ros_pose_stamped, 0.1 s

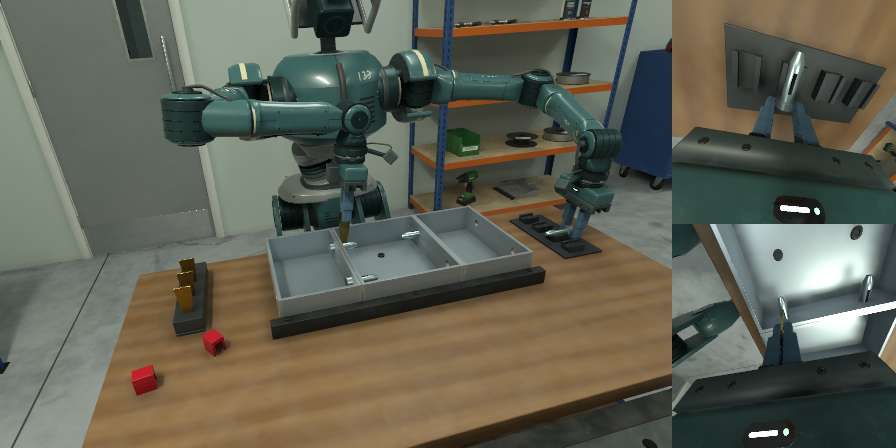R 322 -53 114, 2 -11 -99, 100 -1 2, 2. L 406 465 26, -11 -1 -99, -99 1 11, 25. Base. Camera 1100 -258 489, -87 20 -44, 25 97 -5
right_pose: {position: {x: 0.3223, y: -0.0531, z: 0.1136}, orientation: {x: 0.709, y: 0.703, z: -0.034, w: 0.045}}
right_gripper: {position: 0.0018}
left_pose: {position: {x: 0.4058, y: 0.4653, z: 0.0261}, orientation: {x: 0.703, y: -0.709, z: -0.035, w: 0.040}}
left_gripper: {position: 0.0249}
base: {forward: 0.0000, left: 0.0000, turn_left: 0.000}

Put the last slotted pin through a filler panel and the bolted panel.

right_pose: {position: {x: 0.3233, y: -0.0541, z: 0.1096}, orientation: {x: 0.709, y: 0.703, z: -0.034, w: 0.045}}
right_gripper: {position: 0.0000}
left_pose: {position: {x: 0.4059, y: 0.4653, z: 0.0251}, orientation: {x: 0.704, y: -0.709, z: -0.035, w: 0.040}}
left_gripper: {position: 0.0139}
base: {forward: -0.0001, left: 0.0002, turn_left: 0.000}
